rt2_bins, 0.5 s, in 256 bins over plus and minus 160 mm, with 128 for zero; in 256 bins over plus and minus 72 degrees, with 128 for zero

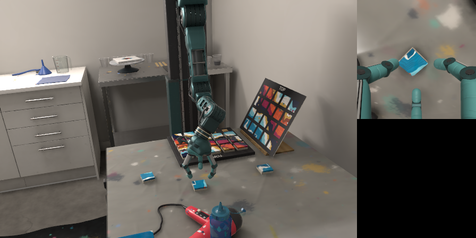R 478 -86 68, -1 0 -100, -25 97 0, 70, tips 0 -44 152, 38 22 152, -38 22 152. Base. Camera 1470 -319 705, -92 15 -37, 18 98 -6

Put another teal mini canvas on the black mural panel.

0 128 128 128 128 128 128 133 128 128 128 128 128 128 128 128 128 140 128 128
